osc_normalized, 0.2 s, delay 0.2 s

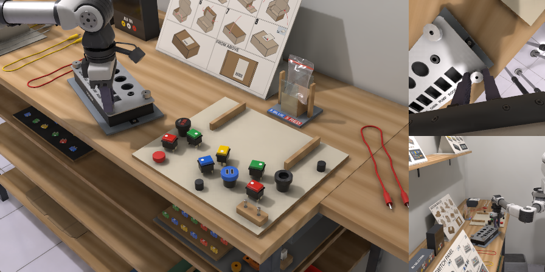R 578 44 68, -1 1 -100, -73 -68 0, 23. Base. Camera -36 -823 736, 59 54 -60, 66 -75 -4

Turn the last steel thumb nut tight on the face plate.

[0.001, 0.002, 0.005, 0.000, 0.000, 0.331, 0.36, 0.000, 0.000, 0.000]
